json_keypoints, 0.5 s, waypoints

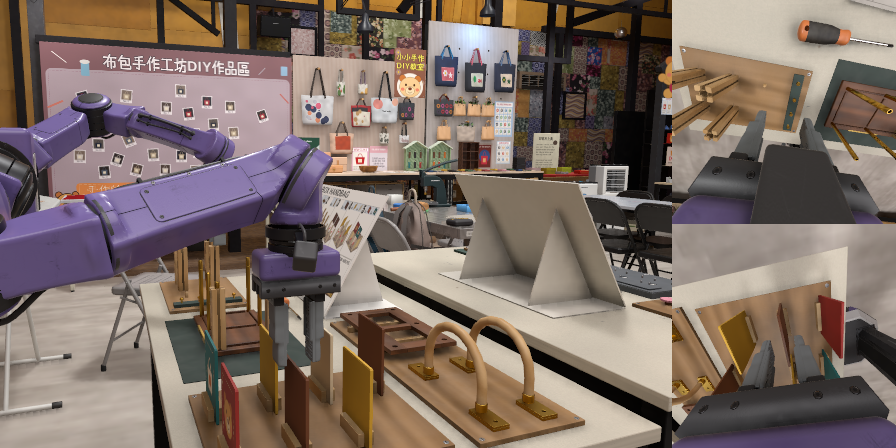R 397 -493 122, 0 0 -100, -99 11 0, 30. L 497 202 149, 1 -1 -100, -11 -99 1, 50. Base. Camera 143 -1082 363, 46 88 -14, 89 -46 0
{"right": {"points": [397.3, -492.9, 242.2, 422.1, -496.1, 122.2, 372.6, -490.5, 122.2]}, "left": {"points": [495.9, 202.5, 268.8, 492.7, 167.1, 149.0, 500.4, 236.5, 148.7]}, "base": [0.0, 0.0, 0.000]}

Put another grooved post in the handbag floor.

{"right": {"points": [397.3, -492.9, 242.0, 422.1, -496.1, 122.0, 372.6, -490.6, 122.0]}, "left": {"points": [528.4, 320.0, 255.5, 525.2, 285.5, 135.5, 532.8, 354.9, 135.6]}}
